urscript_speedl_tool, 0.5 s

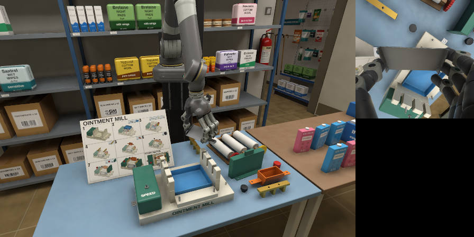R 80 442 779, 6 100 4, 73 -2 -69, 106, tips 0 -69 176, 30 59 178, 0 60 178, -30 47 178. Base. Camera 664, -1 43 90, 100 3 0

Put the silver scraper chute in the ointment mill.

speedl(in_tool([-0.188, 0.195, -0.055, 0.07, 0.00, -0.91]), a=5)
rq_move(103)
set_thumb([0.000, 0.000, 0.000])
set_index([0.000, 0.000, 0.000])
set_middle([0.000, 0.000, 0.000])
set_ring([0.000, 0.000, 0.000])
set_base([0.000, 0.000, 0.000])
